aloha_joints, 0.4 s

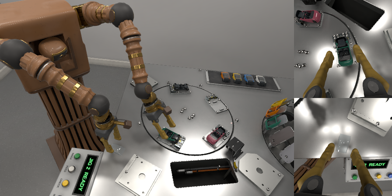R joints 107 -17 25 49 -25 -49 7, 595 36 46, 15 8 -99, 51 -86 0, 48. L joints 114 4 12 73 -86 -23 96, 681 253 55, 57 22 -79, 37 -93 0, 56. Torso joints 420. Camera 1003 -131 726, -55 45 -70, 60 80 3
[1.983, 0.066, 0.202, 1.281, -1.501, -0.407, 1.678, 0.56, 1.859, -0.303, 0.443, 0.862, -0.438, -0.853, 0.118, 0.48, 0.420]

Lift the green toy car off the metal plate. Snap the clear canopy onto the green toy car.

[1.916, 0.041, 0.170, 1.228, -1.524, -0.376, 1.725, 0.56, 1.792, -0.311, 0.424, 0.822, -0.444, -0.823, 0.112, 0.48, 0.420]
